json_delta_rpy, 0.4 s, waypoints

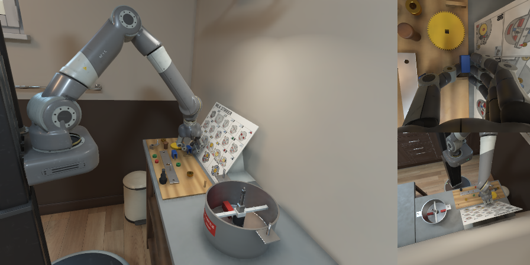R 626 42 44, 24 29 -92, 93 -36 13, 16, tips 0 -17 177, 30 23 178, 0 22 180, -30 23 178. Camera 24 -788 525, 58 73 -36, 80 -59 9

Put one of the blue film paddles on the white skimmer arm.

{"arm": {"position": {"x": -3.0, "y": -4.0, "z": 20.0}, "rotation": {"roll": -0.2, "pitch": -0.1, "yaw": -0.2}, "grip": 0.01, "thumb": {"thumb_x": 0.0, "thumb_y": 6.3, "thumb_z": -1.9}, "index": {"index_x": 0.0, "index_y": -0.6, "index_z": 0.1}, "middle": {"middle_x": 0.0, "middle_y": -8.6, "middle_z": -2.4}, "ring": {"ring_x": 0.0, "ring_y": -0.6, "ring_z": 0.1}}}
